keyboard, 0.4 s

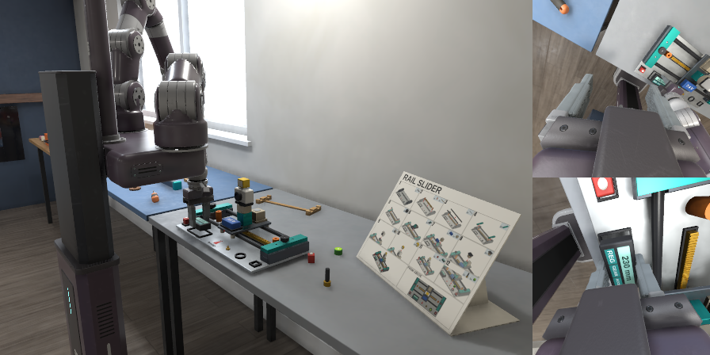R -239 512 1404, 0 100 -1, 80 0 61, 43. L -351 216 1617, 0 100 0, 85 0 -53, 85. Base. Camera 567, 0 24 97, 100 1 0

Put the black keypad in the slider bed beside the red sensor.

R> f4 x10
